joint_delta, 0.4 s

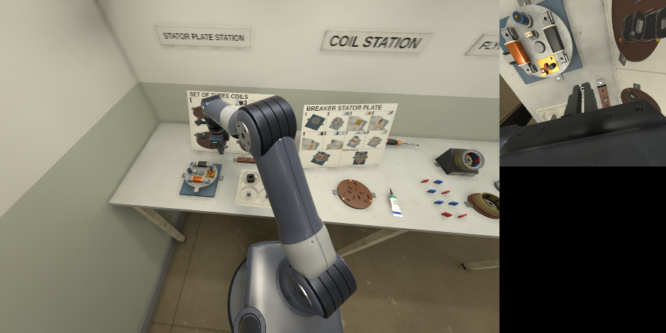R joints -36 51 57 0 73 -54, 522 341 967, -1 0 -100, 100 1 -1, 8. Torso joints 513. Base. Head 6 53. Camera 15 162 1531, 60 6 -80, 10 -100 0

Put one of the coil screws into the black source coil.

R441528485503485558492 B500500500 E500500
